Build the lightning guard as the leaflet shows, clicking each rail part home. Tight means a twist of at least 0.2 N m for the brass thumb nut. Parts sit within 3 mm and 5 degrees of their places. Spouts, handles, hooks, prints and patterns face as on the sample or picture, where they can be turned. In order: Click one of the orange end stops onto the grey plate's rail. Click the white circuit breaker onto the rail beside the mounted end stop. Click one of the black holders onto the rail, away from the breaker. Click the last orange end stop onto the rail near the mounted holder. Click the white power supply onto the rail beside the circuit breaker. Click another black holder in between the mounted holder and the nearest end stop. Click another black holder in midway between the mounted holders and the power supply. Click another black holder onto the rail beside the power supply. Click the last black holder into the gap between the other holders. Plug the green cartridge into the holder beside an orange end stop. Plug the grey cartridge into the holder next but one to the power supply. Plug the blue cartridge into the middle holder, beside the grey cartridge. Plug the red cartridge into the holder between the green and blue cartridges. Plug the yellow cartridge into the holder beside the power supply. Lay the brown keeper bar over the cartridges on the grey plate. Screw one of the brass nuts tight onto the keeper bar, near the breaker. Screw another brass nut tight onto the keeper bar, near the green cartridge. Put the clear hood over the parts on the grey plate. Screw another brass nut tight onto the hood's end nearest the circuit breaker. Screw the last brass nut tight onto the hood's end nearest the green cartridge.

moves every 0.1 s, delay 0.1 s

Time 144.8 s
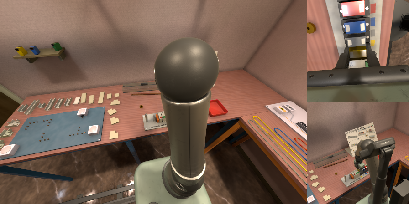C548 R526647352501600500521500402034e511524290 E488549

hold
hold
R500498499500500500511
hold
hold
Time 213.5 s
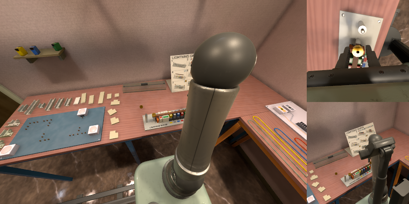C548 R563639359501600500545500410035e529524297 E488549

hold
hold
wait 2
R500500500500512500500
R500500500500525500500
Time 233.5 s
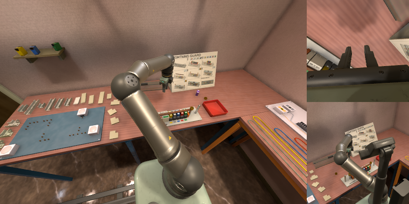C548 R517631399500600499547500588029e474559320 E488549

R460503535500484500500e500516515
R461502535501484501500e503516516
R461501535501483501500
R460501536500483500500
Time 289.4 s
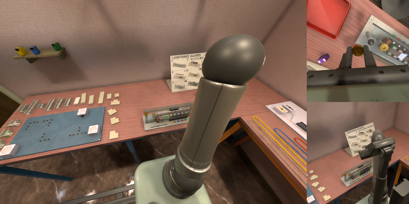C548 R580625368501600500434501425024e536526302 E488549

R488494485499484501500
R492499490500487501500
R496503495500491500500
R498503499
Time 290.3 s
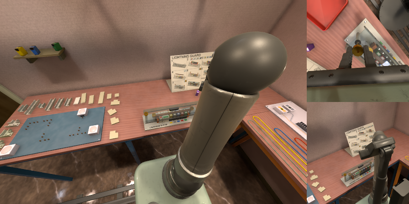C548 R575624362500600500454500411024e535523293 E488549

R500517499
R500517500
R500512500
R500507500
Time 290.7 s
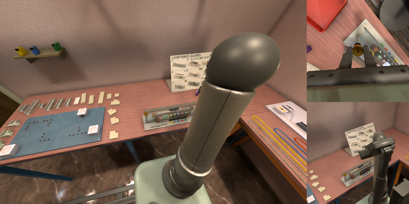C548 R575629362500600500454500411024e536524296 E488549

R500505500
R500503500
R500502500
hold
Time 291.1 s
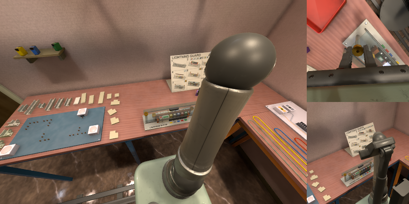C548 R575632362500600500454500411024e536524297 E488549

hold
R500501500500511500500
R500501500500525500500
R500501500500538500500
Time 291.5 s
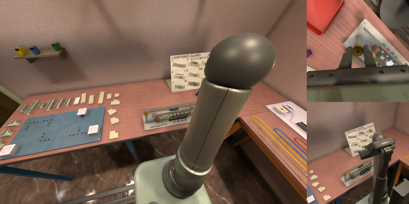C548 R575632362500600500444500417024e536524297 E488549

R500501500500547500500
R500501500500551500500e491502504
R500501500500553500500
R500501500500553500500
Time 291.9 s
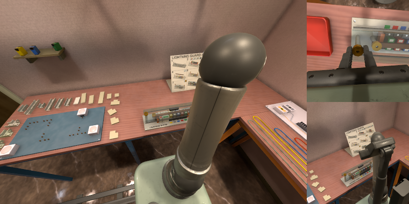C548 R575632362500600500404500473024e533525298 E488549

R500501500500552499500
R499501500500552499500
R499501500500552500500
R499501500500552500500
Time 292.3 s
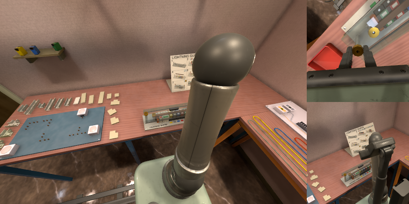C548 R575632362500600500414500550024e530525300 E488549

R499501500500552500500
R499501500500552500500e488503507
R499501500500552500500
R499501500500552500500
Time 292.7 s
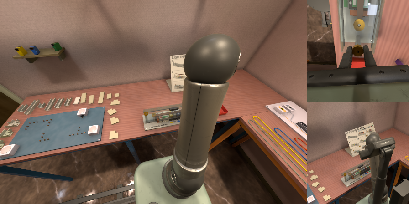C548 R576632362500600500475500597024e527526302 E488549

R499501500500552500500
R499501501500551500500
R499501501500551500500e482507512
R499501501500552500500
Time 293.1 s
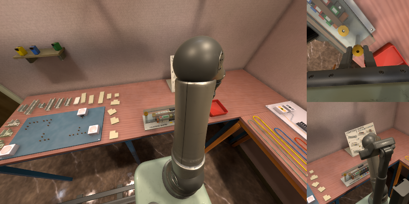C548 R576632362500600500551500586024e521528306 E488549

R499501501500552499500
R499501501500552499500
R499501501501551500500
R499501501501544500500
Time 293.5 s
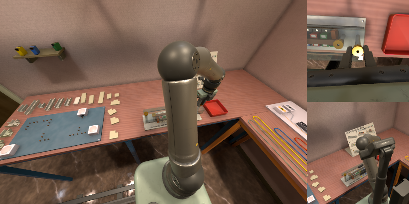C548 R575632362500600500597500524024e513532311 E488549

R499501501500536500500
R499501501500526500500
R500501501500517500511
R500501501500508500500
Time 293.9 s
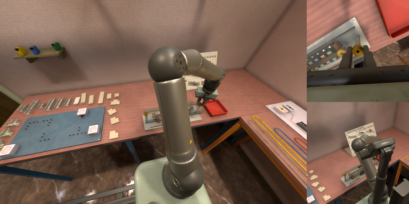C548 R575632362500600500597500476027e507536316 E488549

R500500501
hold
R500500500500500500500
R500500500
hold
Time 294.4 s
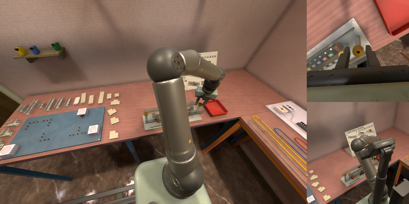C548 R575632362500600500596500471035e506537317 E488549

hold
R500500500500477500500
R500500500500455500500
R500500499500447500500
R500500500500446500500
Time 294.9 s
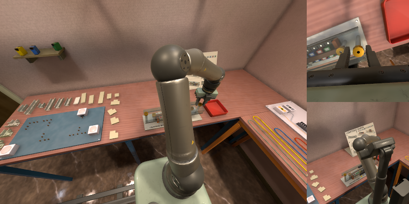C548 R575632362500600500600500505035e510534314 E488549

R500500500500446500500
R500500500500447500500
R500500500500447500500
R500499500500446500500
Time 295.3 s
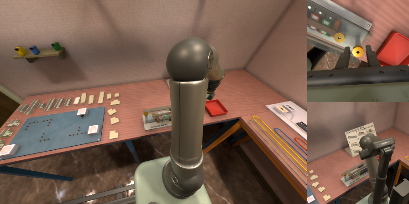C548 R575632362500600500565500576035e519529307 E488549

R500499500500446500500
R500500500500446500500
R500501500500447500500
R500500500500447500500e508498497
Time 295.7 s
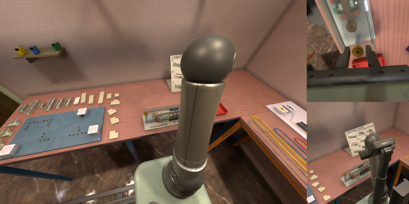C548 R575632362500600500499500600035e526526302 E488549

R500500500499446500500
R500500500499446500500
R500500500500447500500
R500500500500446500500
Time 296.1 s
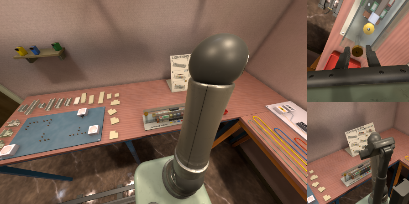C548 R575632362500600500420501559035e529525301 E488549

R500500500500446500500
R500500500500447500500
R500500500500447500500
R500500500500446500500
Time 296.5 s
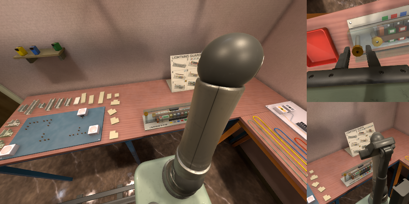C548 R575632362500600500402500482035e533525298 E488549

R500500500500446500500
R500500500499446500500
R500500500499446500500
R500500500500447500500
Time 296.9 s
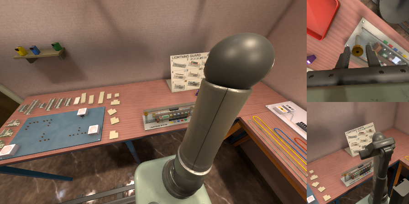C548 R575632362500600500446500416035e536524297 E488549

R500500500500447500500
R500500500500448500500
R500500500500459500500
R500500500500473500500
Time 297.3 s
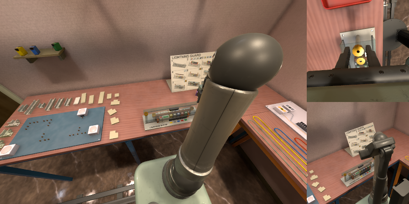C548 R575632362500600500524500403035e538524296 E488549

R500500501500486500500
hold
hold
R500500500500500500465
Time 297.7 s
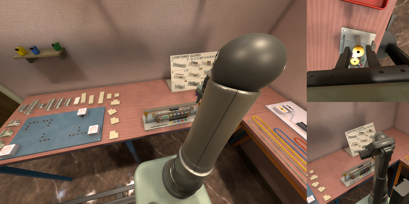C548 R575632362501600500548500412035e539524296 E488549

hold
hold
hold
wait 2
R499500501500512501500
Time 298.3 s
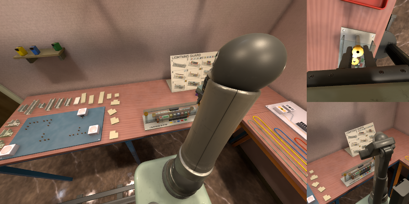C548 R575632362501600500548499412024e539524296 E488549

R499500501501525500500
R500500501501539500500
R500500501500549500500e493501504
R500500501500553500500
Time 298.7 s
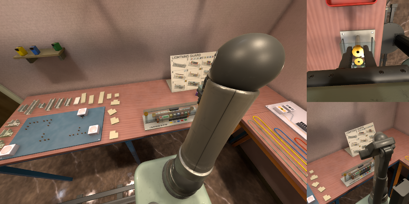C548 R575632362500600500515500401024e538524296 E488549

R499500501501554500500
R499500501501555500500
R499500500500555500500
R500500501500554500500
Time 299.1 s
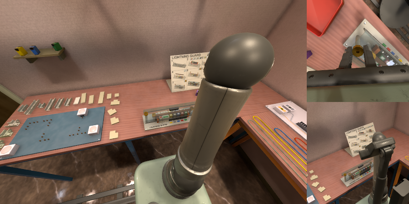C548 R575632362500600500439500421024e535524298 E488549

R500500500501554500500
R499500500501555500500
R499500500500555500500
R499500500500554500500e490502506
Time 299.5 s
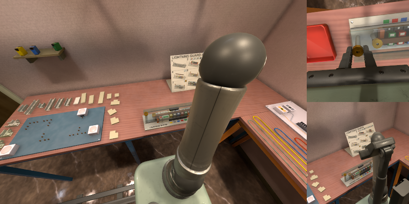C548 R575632362500600500400500492024e533525299 E488549

R499500500500554500500
R499500500500553500500
R499500500500553500500
R499500500500554500500
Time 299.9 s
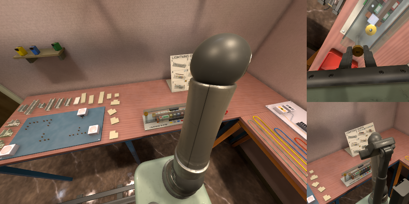C548 R575632362500600500419500559024e529525301 E488549

R499500500500554500500
R499500500500554500500
R499500500500554500500
R499500500500554500500e484506511
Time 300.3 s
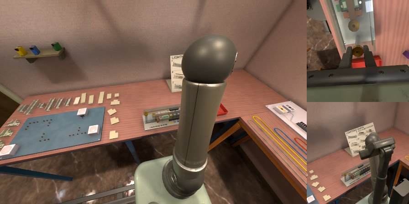C548 R575632362500600500498500600024e525527303 E488549

R499500501500554500500
R499500501500554500500
R499500501500554500500
R499500500500554500500
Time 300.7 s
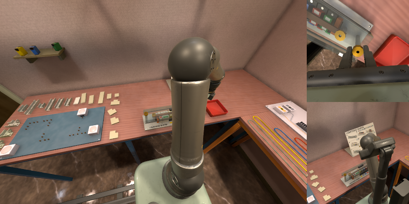C548 R575632362500600500572500569024e518529308 E488549

R499499501500552500500
R499499501500545500500
R499499501500536500500
R499499501500526500500
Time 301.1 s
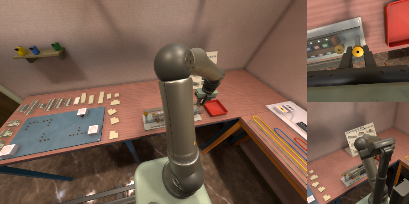C548 R575632362500600500600500500024e510534314 E488549

R499499501501517500511
R499499501500509500500
R500500500
hold
